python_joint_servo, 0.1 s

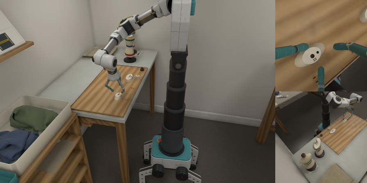R joints 61 14 -95 87 -123 102 53, 394 -51 865, -1 -43 -90, -91 -36 18, 61, tips 0 -37 199, 32 18 199, -32 18 199. Torso joints 529. Base. Camera 44 1159 1652, 15 -83 -55, -99 -16 -3
arm.servo_j([1.063, 0.252, -1.660, 1.510, -2.155, 1.772, 0.924])
arm.gripper.move(0.061)
arm.move_thumb(0.000, -0.037, 0.199)
arm.move_index(0.032, 0.018, 0.199)
arm.move_middle(-0.032, 0.018, 0.199)
torso.move(0.529)
base.move(0.000, 0.000, 0.000)

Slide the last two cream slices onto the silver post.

arm.servo_j([1.060, 0.249, -1.662, 1.505, -2.159, 1.767, 0.924])
arm.move_thumb(0.000, -0.038, 0.199)
arm.move_index(0.032, 0.019, 0.199)
arm.move_middle(-0.032, 0.018, 0.200)
